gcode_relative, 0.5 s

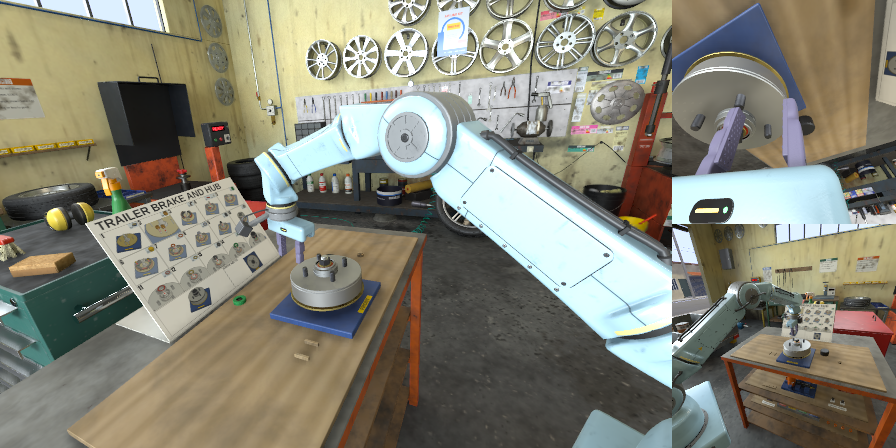R 726 108 154, 12 3 -99, 95 28 12, 42. Base. Camera 137 382 451, 76 -55 -36, -61 -79 -8

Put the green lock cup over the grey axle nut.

G91 G1 X54.2 Y75.8 Z-15.1 A-10.2 B-7.5 C41.1 S42.4
